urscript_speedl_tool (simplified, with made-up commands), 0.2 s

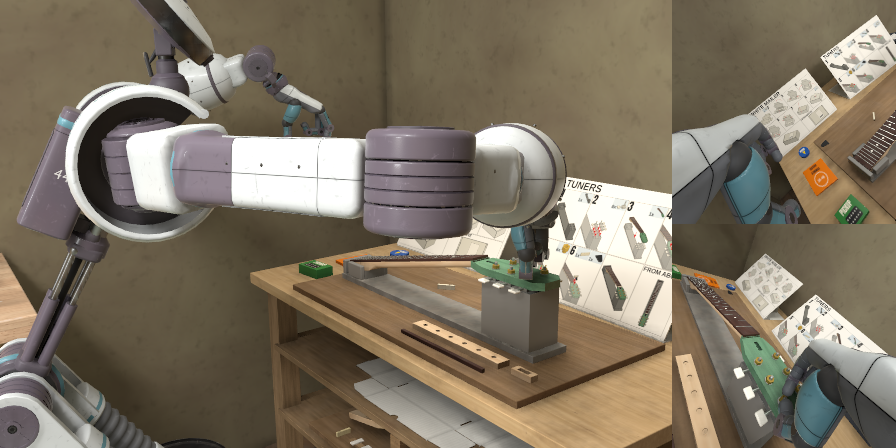R 343 396 1223, 2 100 6, 43 -6 90, 0, tips 24 44 133, 27 71 135, 9 55 87. L -83 215 1881, 1 100 0, -94 1 -35, 42, tips 22 -16 147, 21 -101 148, 9 -55 93. Base. Camera 566, -1 23 97, 100 4 0

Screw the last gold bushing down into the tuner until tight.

right: speedl(in_tool([0.000, -0.006, 0.002, 0.00, -0.10, 1.05]), a=5)
right: rq_move(255)
right: set_thumb([0.000, 0.005, 0.000])
right: set_index([0.002, -0.006, -0.004])
right: set_middle([-0.001, 0.001, -0.013])
left: speedl(in_tool([0.000, 0.000, 0.000, 0.00, 0.00, 0.00]), a=5)
left: rq_move(166)
left: set_thumb([0.000, 0.000, 0.000])
left: set_index([0.000, 0.000, 0.000])
left: set_middle([0.000, 0.000, 0.000])
set_base([0.000, 0.000, 0.00])
